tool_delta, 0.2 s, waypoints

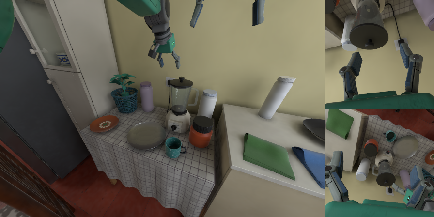R 140 -31 318, 0 100 0, -97 0 25, 116. L 35 98 564, 25 85 46, -89 2 46, 75. Camera 1255, 0 52 85, 100 0 0

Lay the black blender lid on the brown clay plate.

R500499500500500500500 L483473542501489504497
